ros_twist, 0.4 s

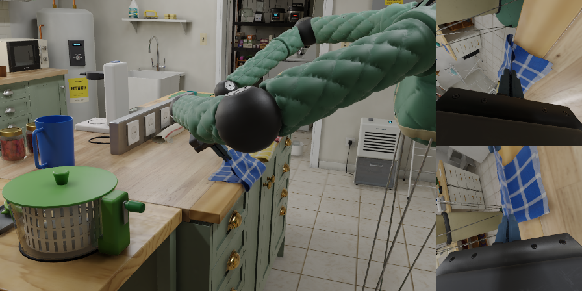R 645 -57 993, -46 51 -73, 84 -1 -54, 3. L 646 109 992, -49 -45 -75, 84 -1 -54, 3. Base. Camera 264 1320 1400, 31 -91 -28, -94 -33 2

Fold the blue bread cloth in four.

right_twist: {linear: {x: 0.053, y: 0.000, z: -0.049}, angular: {x: -0.01, y: 0.31, z: 0.01}}
right_gripper: {position: 0.000}
left_twist: {linear: {x: 0.055, y: -0.002, z: -0.049}, angular: {x: -0.01, y: 0.31, z: 0.00}}
left_gripper: {position: 0.000}
cmd_vel: {linear: {x: 0.000, y: 0.000}, angular: {z: 0.000}}
